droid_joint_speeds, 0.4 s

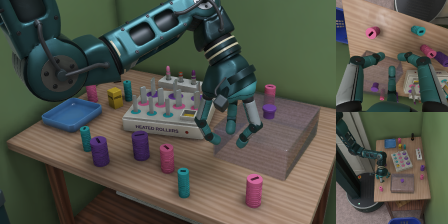R joints 31 3 102 -38 -93 -107, 332 -230 910, 3 0 -100, 33 94 1, 34, tips 0 -28 152, 21 12 151, -21 12 151. Torso joints 812. Camera -260 -420 1309, 77 41 -49, 44 -89 -5

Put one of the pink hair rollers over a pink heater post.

[0.50, -0.01, -0.08, 0.22, 0.52, -0.67, 0.74, 0.000, -0.009, 0.006, 0.025, 0.014, 0.011, -0.025, 0.014, 0.011, 0.000]
